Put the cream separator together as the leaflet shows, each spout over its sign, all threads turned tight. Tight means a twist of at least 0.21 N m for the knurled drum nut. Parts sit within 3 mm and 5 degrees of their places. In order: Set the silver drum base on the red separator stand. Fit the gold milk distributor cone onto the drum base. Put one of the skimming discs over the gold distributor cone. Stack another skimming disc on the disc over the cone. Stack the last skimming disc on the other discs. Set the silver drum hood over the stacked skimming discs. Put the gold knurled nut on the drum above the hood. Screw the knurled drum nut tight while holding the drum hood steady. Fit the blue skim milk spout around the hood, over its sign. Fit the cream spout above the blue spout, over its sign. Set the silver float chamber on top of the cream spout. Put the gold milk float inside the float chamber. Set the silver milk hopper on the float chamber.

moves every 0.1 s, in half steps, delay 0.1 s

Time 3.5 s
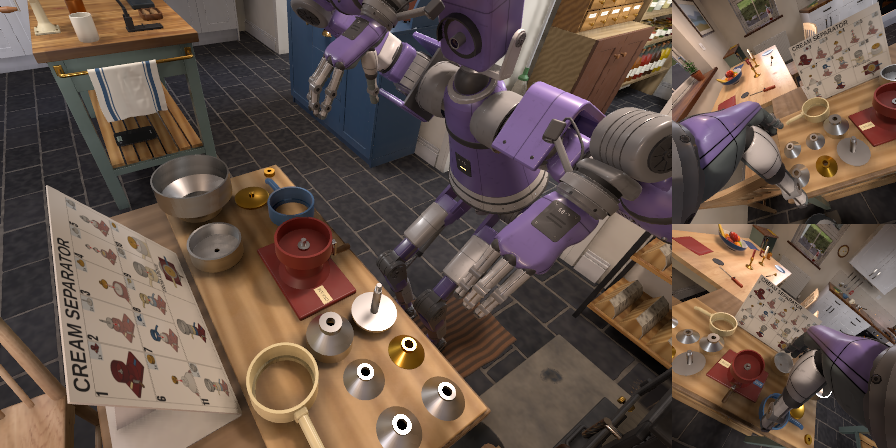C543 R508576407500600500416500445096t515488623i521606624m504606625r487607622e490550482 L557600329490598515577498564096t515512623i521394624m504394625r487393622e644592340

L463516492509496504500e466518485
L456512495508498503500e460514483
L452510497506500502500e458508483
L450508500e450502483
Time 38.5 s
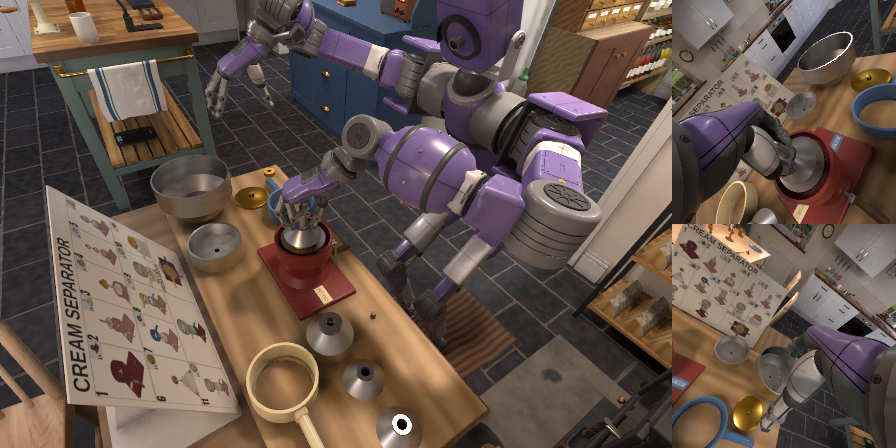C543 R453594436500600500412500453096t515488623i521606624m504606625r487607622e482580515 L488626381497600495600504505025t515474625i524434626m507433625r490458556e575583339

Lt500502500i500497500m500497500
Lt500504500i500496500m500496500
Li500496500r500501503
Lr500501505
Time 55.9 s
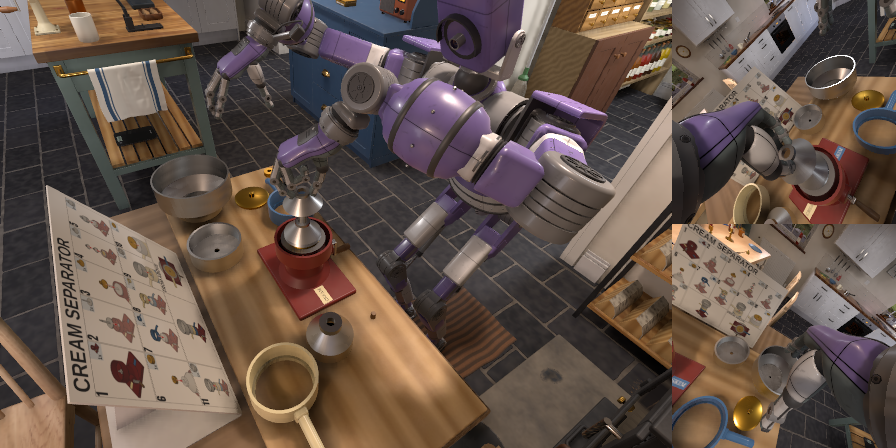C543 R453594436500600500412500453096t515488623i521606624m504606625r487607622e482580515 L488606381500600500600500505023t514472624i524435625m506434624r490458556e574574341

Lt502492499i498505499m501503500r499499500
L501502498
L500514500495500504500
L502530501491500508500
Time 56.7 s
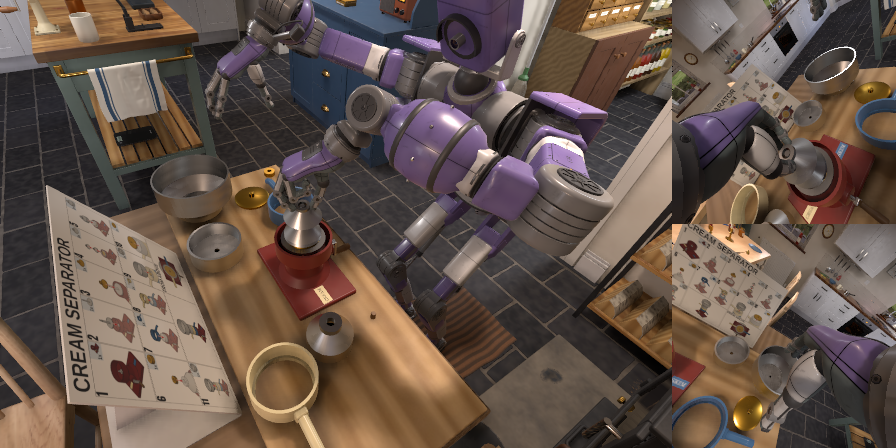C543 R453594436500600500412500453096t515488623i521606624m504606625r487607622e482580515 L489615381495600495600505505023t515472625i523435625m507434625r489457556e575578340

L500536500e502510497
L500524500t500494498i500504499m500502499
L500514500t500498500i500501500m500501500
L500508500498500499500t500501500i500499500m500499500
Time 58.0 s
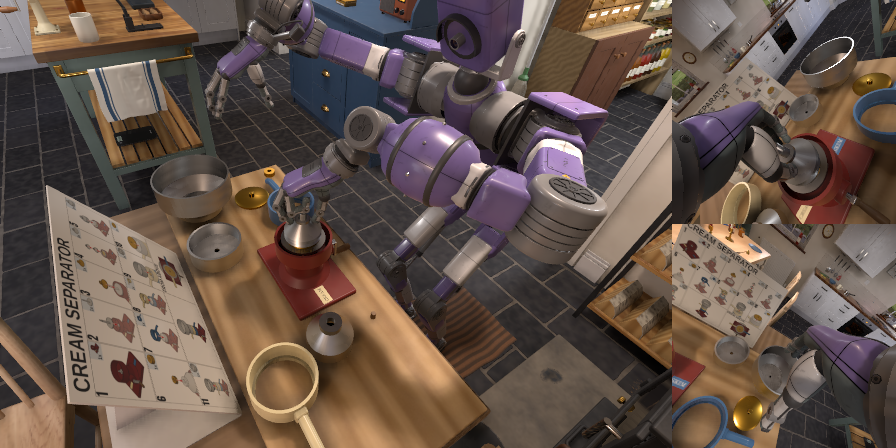C543 R453594436500600500412500453096t515488623i521606624m504606625r487607622e482580515 L489623382496600495600505505035t515478625i524429625m507428625r489458561e575581339

L506444485502496501500t500507500i500492500m500493500r500501504
L510452470503490500500t500509500i500491500m500492500
L518478449501484498500
L525502429501478498500
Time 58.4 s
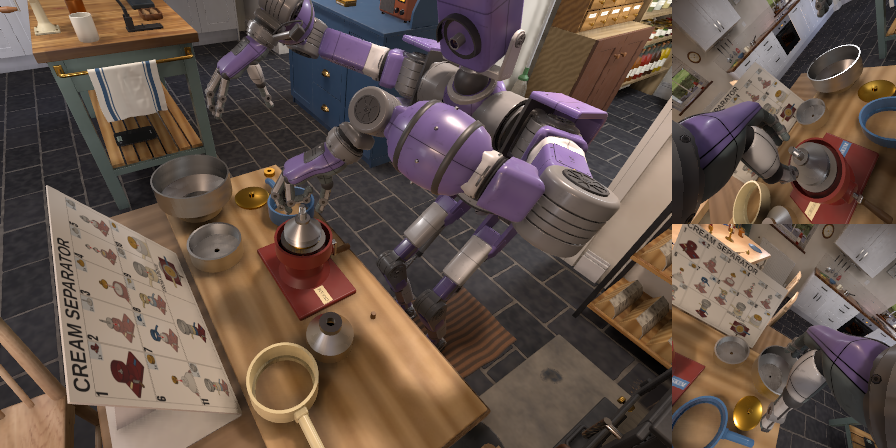C543 R453594436500600500412500453096t515488623i521606624m504606625r487607622e482580515 L490613379496600496600505508046t515483625i524423626m507423625r490459566e577577339

L531524416504474498500e550512480
L531532411504472498500e552514481
L532536407504472498500e553518482
L533540410504472498500
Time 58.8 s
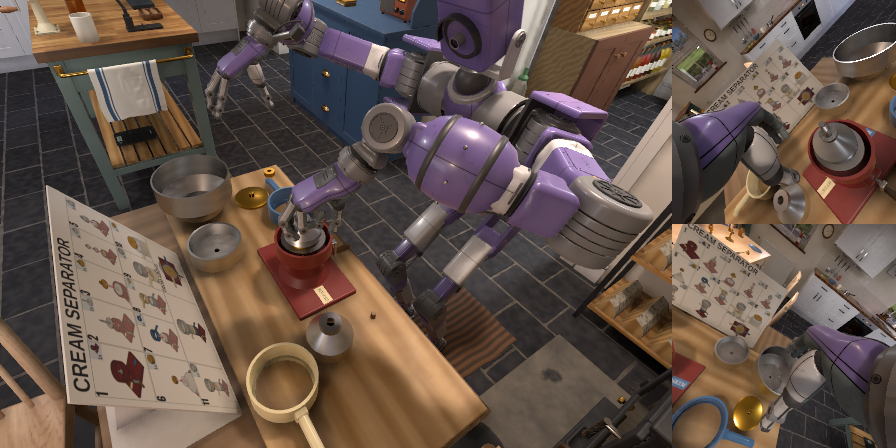C543 R453594436500600500412499453096t515488623i521606624m504606625r487607622e482580515 L495616362497600497597503525052t515487625i524420625m507420625r490459566e587579335

L529546417502474497500
L527558423502476497500
L520574440501482498500
L515586456501488498500
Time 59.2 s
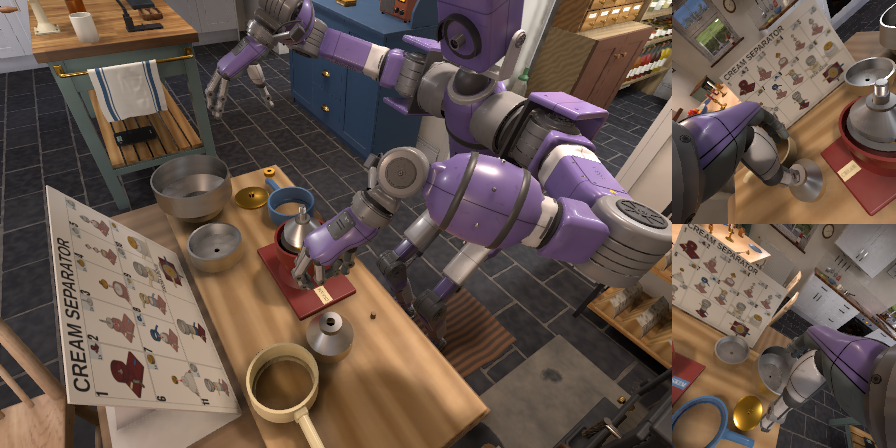C543 R453594436500600500412500453096t515488623i521606624m504606625r487607622e482580515 L502625345500600499590501543052t515487625i524420625m507420625r490459566e596585332

L508576479500494500500e510526497
L503554492e506512499
L500526500e500506500
L500510500500500500500
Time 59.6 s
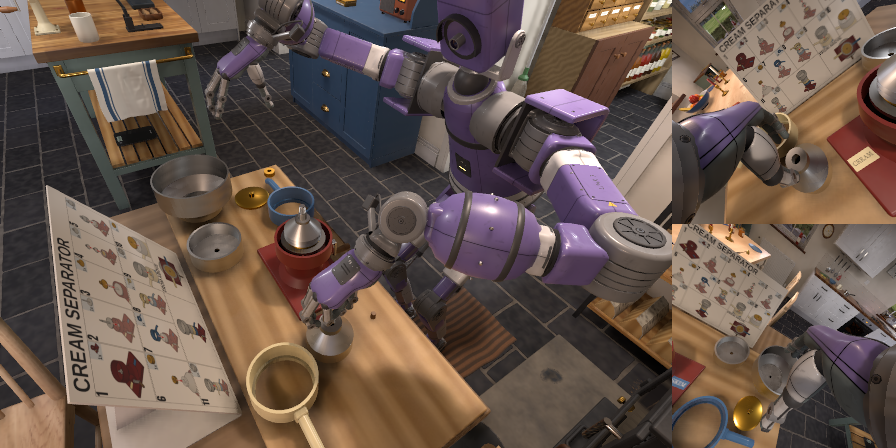C543 R453594436500600500412500453096t515488623i521606624m504606625r487607622e482580515 L504640339500600500588500548052t515487625i524420625m507420625r490459566e599590332

hold
hold
hold
hold
L499518502
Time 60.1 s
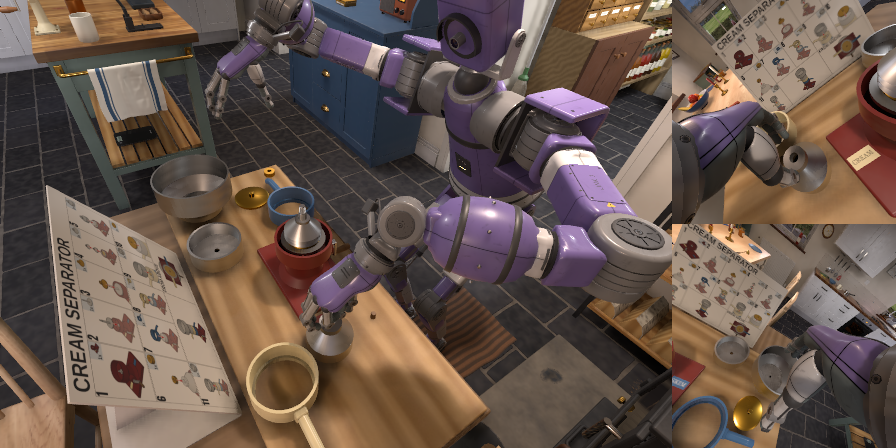C543 R453594436500600500412500453096t515488623i521606624m504606625r487607622e482580515 L504641339500600500588500548052t515487625i524420625m507420625r490459566e599591332

L499532502
L500536500
L500524500t500495500i500503500m500503500
L500516500t500492500i500505500m500505500
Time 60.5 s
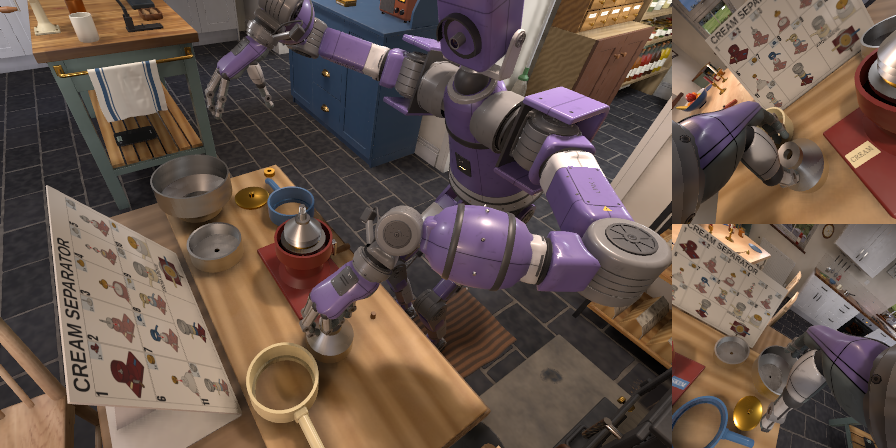C543 R453594436500600500412500453096t515488623i521606624m504606625r487607622e482580515 L504647339500600500588500548052t515487625i524420625m507420625r490459566e599593332

L500508500i500505500m500505500
Lt500495500i500505500m500505500
Lt500495500i500505500m500505500
Lt500501500i500505500m500505500
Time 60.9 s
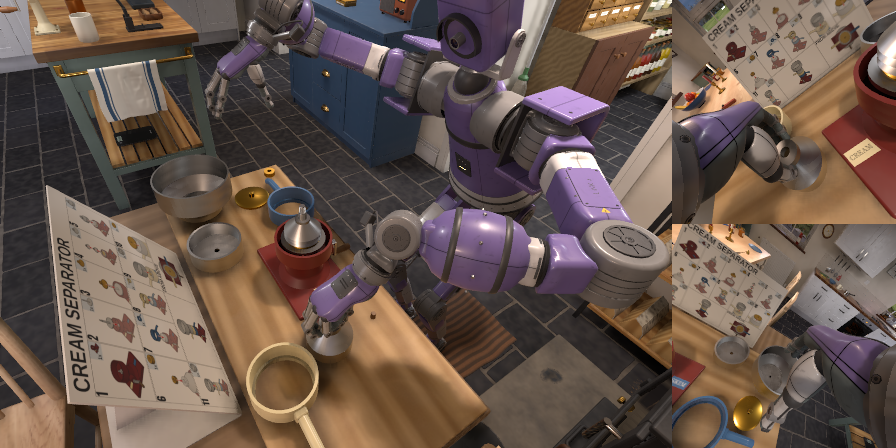C543 R453594436500600500412500453096t515488623i521606624m504606625r487607622e482580515 L504648339500600500588500548039t515480625i524426625m507426625r490459566e599594332

Li500505500m500502500
Lt500495499i500501500
Lt501487498i500502499m499503499r500500498
Lt501486497i500502499r500500497
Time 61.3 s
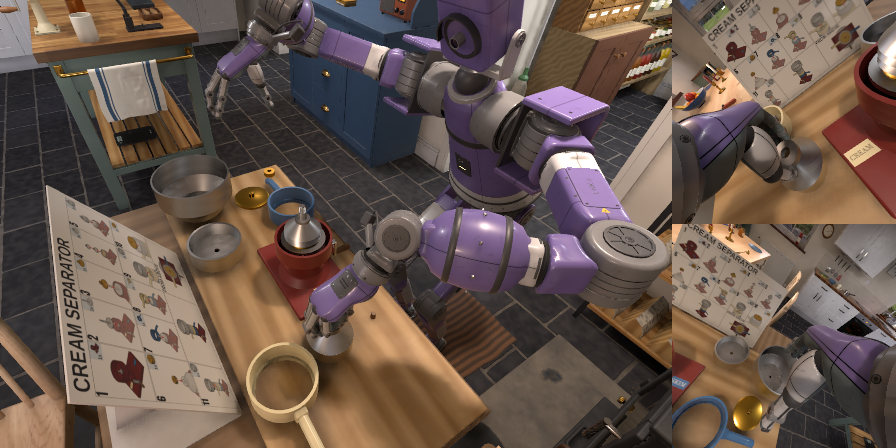C543 R453594436500600500412500453096t515488623i521606624m504606625r487607622e482580515 L504648339500600500588500548036t515480625i524429626m507429626r490459566e599594332

Li499504499m500504499
Lt501489498i499506499m500506498r500500497
Lm500507498r500500497
hold
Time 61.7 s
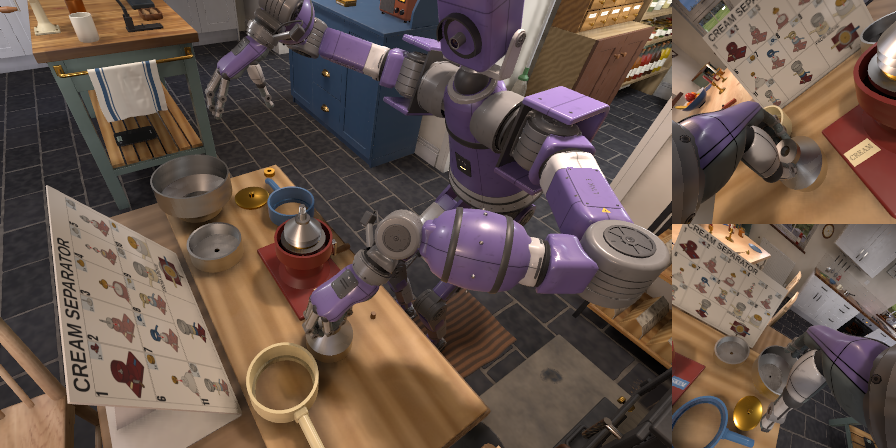C543 R453594436500600500412500453096t515488623i521606624m504606625r487607622e482580515 L504648339500600500588500548034t515477624i524428625m506428625r490459563e599594332

Lr500500497
hold
Rr500499500
Ri501500500m501500500r500480501 Lt500488497r500499497
Ri502500500m502500500r501448487
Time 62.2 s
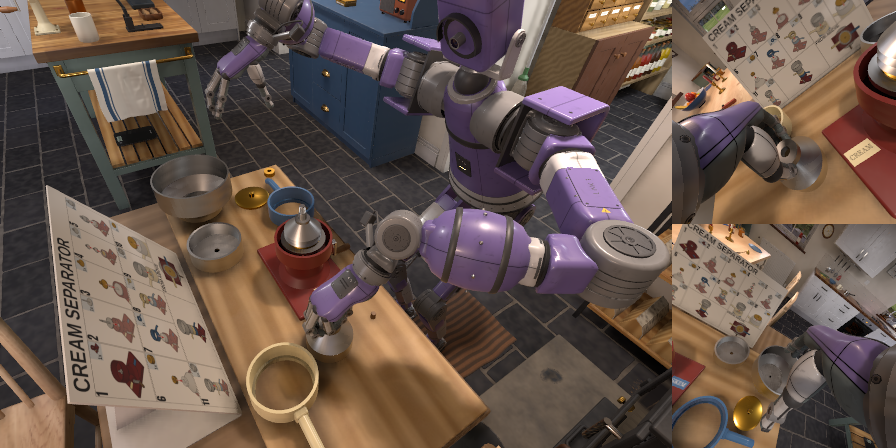C543 R453594436500600500412500453096t515488623i521606624m504606625r487606622e482580515 L504648339500600500588500548034t515478624i524429625m506429625r490459559e599594332

Rr502437457
Ri502500500r502456447 Lt500488498r500499499
Rr502484459
Rr501498485
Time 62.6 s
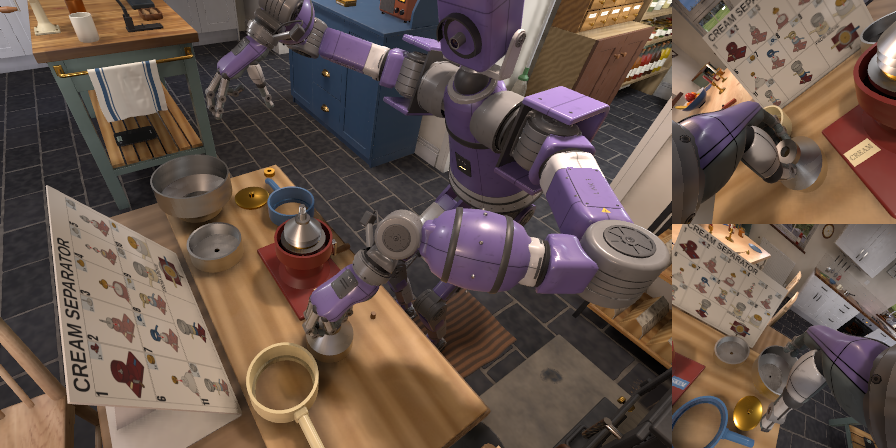C543 R453594436500600500412500453096t515488623i523606624m506606625r489540577e482580515 L504648339500600500588500548034t515478624i524429625m506429625r490458556e599594332

Rr500500494
R500504503t500502501i500494501m500497500 Lr500499499
R502520514t500508501i500489501m500492500 L500498500
R501540528t500511501i500486501m500488500r500500499 L500490500t501487497
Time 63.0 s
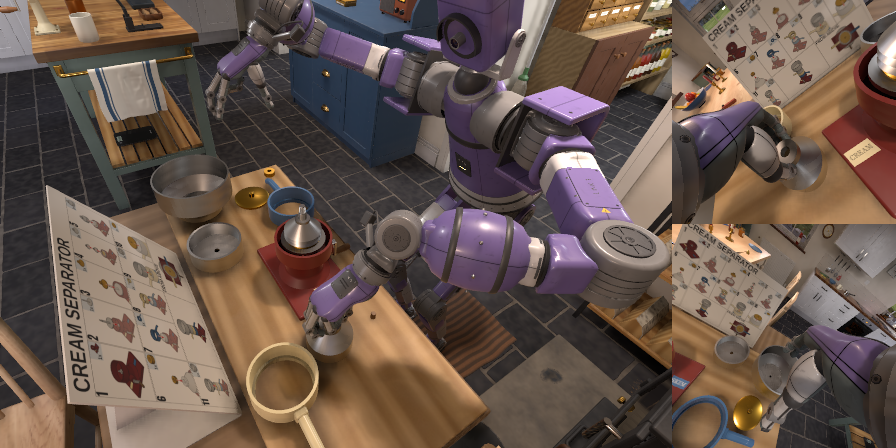C543 R453595436500600500412499453096t515489623i524602625m506605625r490540567e482580515 L504648339500600500588500548034t515478624i524429625m506429625r490457556e599594332

R502558541501500498500t500512501i500488500m500488500 L500468500i499506499
R502566547t500512500i500489500m500488500 L499440502
R503570552t500512500i500489500m500488500 L497410508t501487497i499507499m500507498
R504570551500498500500t500512500i500488500m500488500 L495396514500504500500t501486497e490454503
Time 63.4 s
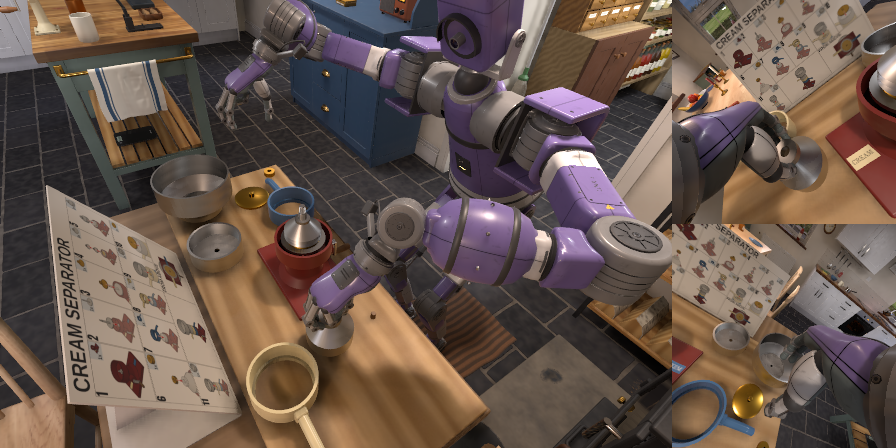C543 R454607444500600500412500453069t515504625i524586626m506590625r490540566e485586524 L504640339500600500588500548034t515477624i524428625m506428625r490457555e599592332

R503570550t500512500i500495500m501488500 L491388526500508500500e485448506
R503570550t500509500i500495500m501495500 L488392533500510500500i499508498e478452509
R503570550t500503500i500497500m500495500 L481396548500514500500e469456512
R503570550500498500500t500503500 L478406559500518500500e462460514
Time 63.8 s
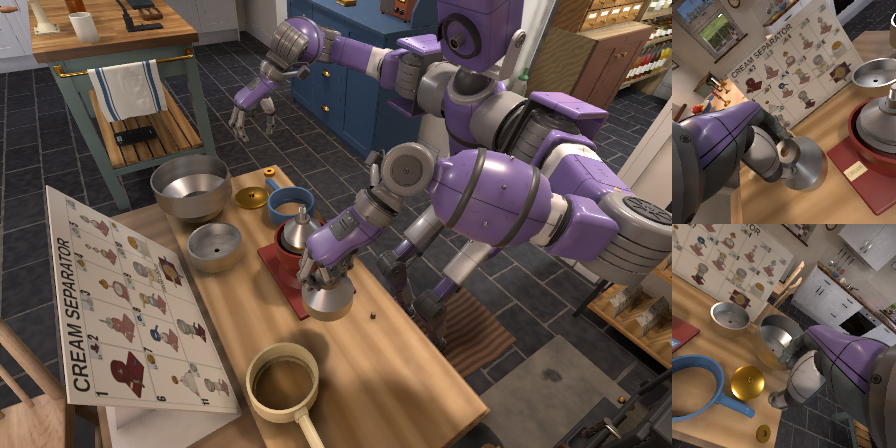C543 R454621455500600500412500452046t515517624i524577626m507578625r490540566e492591537 L502618345500600500590500543033t515477624i523428625m506429625r490457555e596583333

R503568550m500497500 L475416571500522500500e460458517
R503568550t500501500m500499500 L471424578500524500500
R503570550t500501500 L468432586500526500500
R503570550500498500500 L468438586500528500500
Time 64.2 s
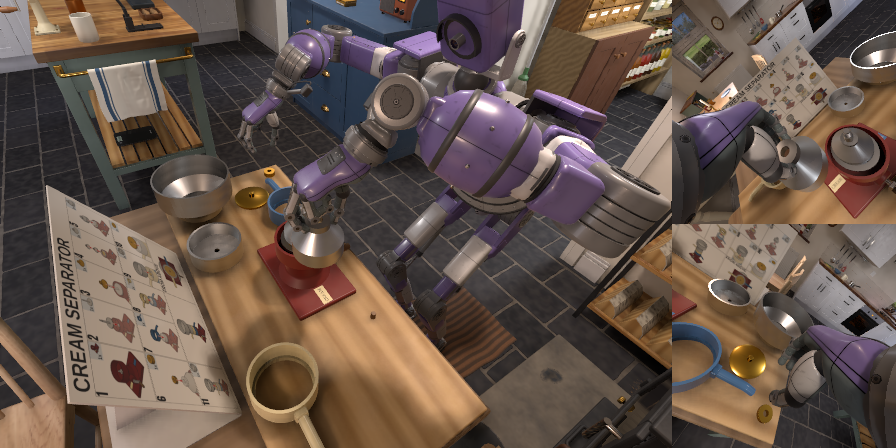C543 R455636465500600500413500451042t515518625i524575626m506575625r490540566e501594547 L496601360500600500596500528033t515477624i523428625m506429625r490457555e588574336

R502574547 L468440586500528500500
R503572540 L470450580500526500500e452470531
R502562524 L478478563500520500500e465480524
R502548511 L485508544500512500500
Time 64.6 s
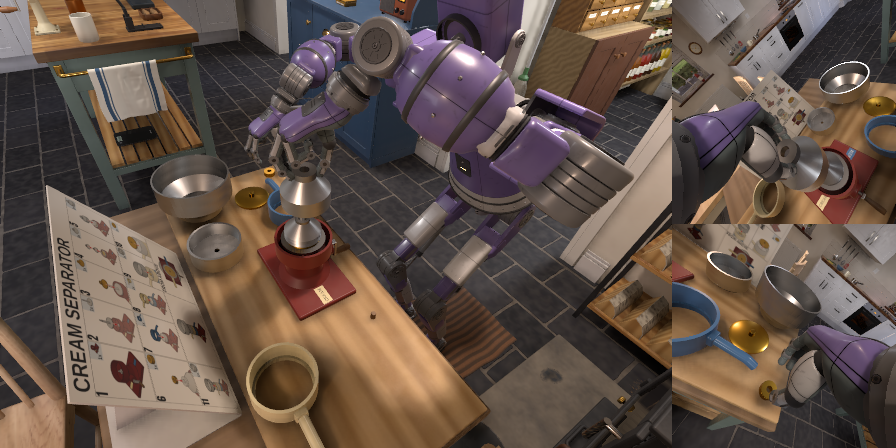C543 R455650474500600500413500450042t515519625i524575626m506575625r490540566e509594554 L490590377500600499600500510033t515477624i523428625m506429625r490457555e577568342

R500526503 L492532521502506501500
L497540508
L500530500
L500510500500500500500
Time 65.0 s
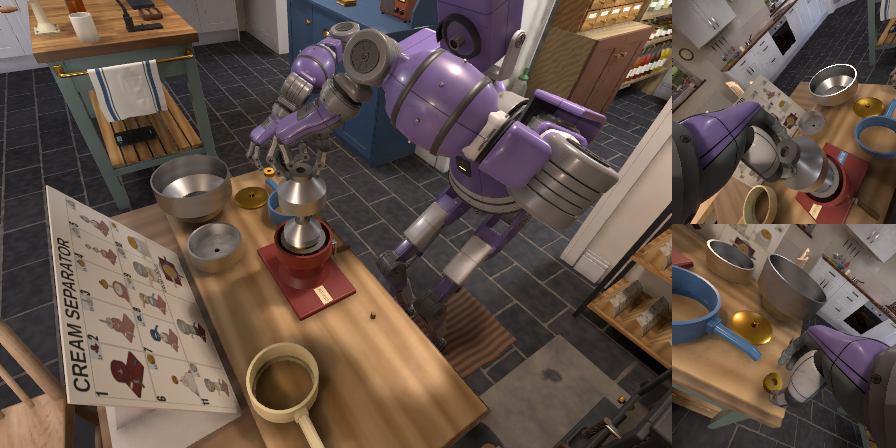C543 R456655475500600500413500450042t515519625i524575626m506575625r490540566e510594554 L488596381500600500600500505033t515477624i523428625m506429625r490457555e574569343

hold
hold
hold
R500516500 L501514498499500502500
R500532500 L501532498495500504500
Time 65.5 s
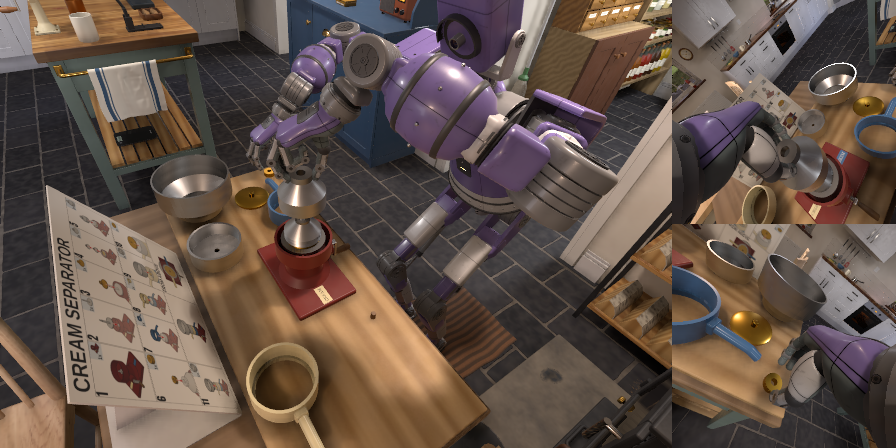C543 R456655475500600500413500450042t515519625i524575626m506575625r490540566e510594554 L488597381500600500600500505033t515477624i523428625m506429625r490457555e574570343

R500536500 L501546498
R500526500t500503500i500497500m500497500 L502548501498500503500
R500516500t500505500i500494500m500495500 L502554501e507520490
R500508500m500495500 L501556498e507522490
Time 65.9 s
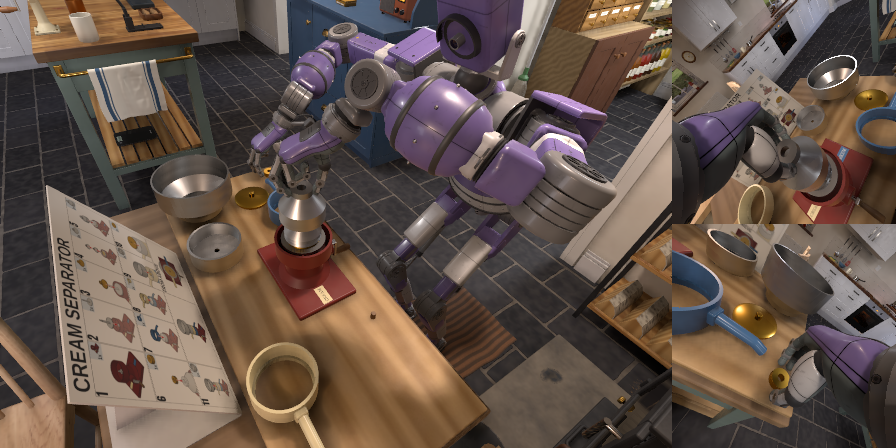C543 R455662475500600500413500450039t515520625i524574626m506574625r490540566e509595553 L489606381497600497600503505033t515477624i523428625m506429625r490457555e575574341

Rt500505500i500494500m500495500 L501552498e502520494
Rt500505500i500494500m500495500 L500548500t500487498
Ri500494500m500495500 L499538502
Rt500502500i500496500m500495500 L500528500t500490498i499505499m500505498
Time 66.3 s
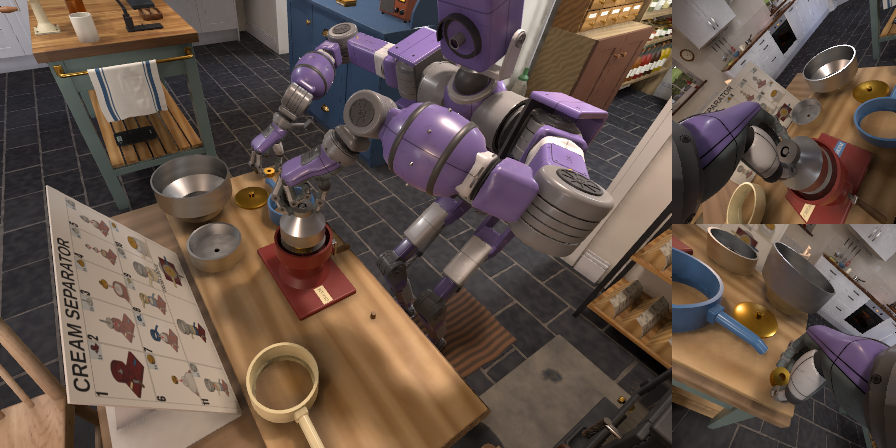C543 R455662475500600500413500450027t515525625i524567626m506567625r490540566e508595553 L489617381497600497600503505034t514477624i523429625m506429625r490457555e575578340

Rm500499500 L500514500t501496499i500502500m500502500
Rt500507498i499496499m500498499r500500499 Lt501500500i500499500m500499500
Rt501513497i499495498m500497498r500500497 Lt501501500i500498500m500498500
Rt501516496i499493498m500495498 Lt500502500i500498500m500498500
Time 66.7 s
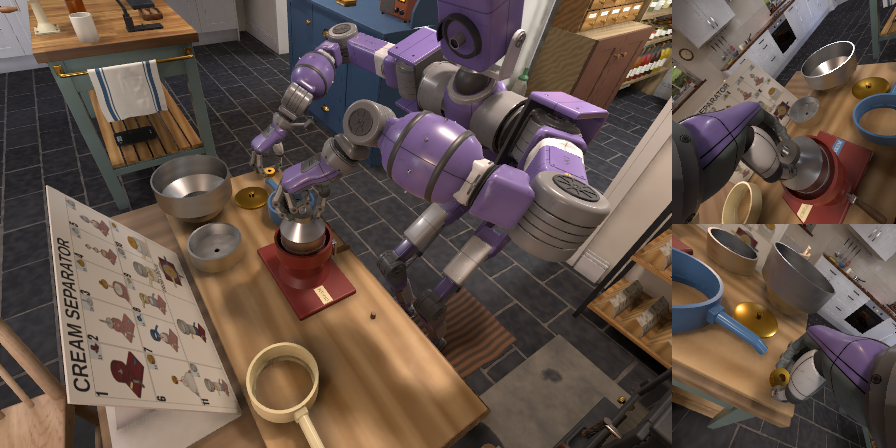C543 R455662475500600500413500450025t515525625i524565626m506566625r490540566e508595553 L489620381497600497600503505036t514478625i524427626m506428626r490457555e575580339

Rt501514497r500500497 Lt500502500i500498500m500497500
Ri499492498m500494498r500500497 Lt500505500i500495500m500495500r500501502
Li500496500m500496500r500501505
Rt502514497r500500497 Li500498500r500501506
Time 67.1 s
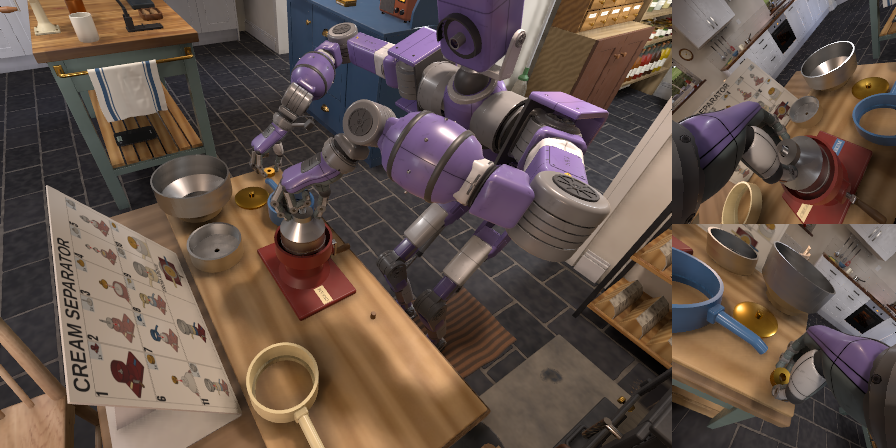C543 R455662475500600500413500450024t515527624i524565626m506566625r490540562e508595553 L489620381497600497600503505043t514482625i524423625m506424626r490457556e575580339

L501498498r500501505
R500498500r500501497 L502482497503500500500t501507500i500494500m500494500r500501505
R500490500 L504468495506496502500t501512500i500489500m500489500r500501504
R501466496500498500500 L507470488516492505500t500516500i500484500m500484500r500501503
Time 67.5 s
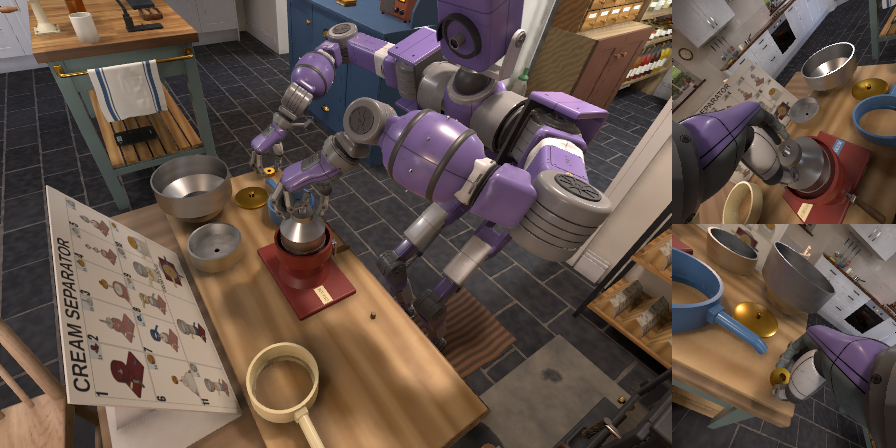C543 R455662475500600500413500450024t515527625i524565626m507566625r490541558e508595553 L489617381497600499600503506052t515487625i524420626m506420626r490459563e576580339

R503442490r500501498 L513486480525488506500t500518500i500483500m500482500r500501502
R511424468500492500500 L515496474530484507500t500518499i500486500m500482500
R519418444500488500500 L516500475530484510500t500512498
R527428423500482500500t503514496r500502499 L515500476530484510500i500494498
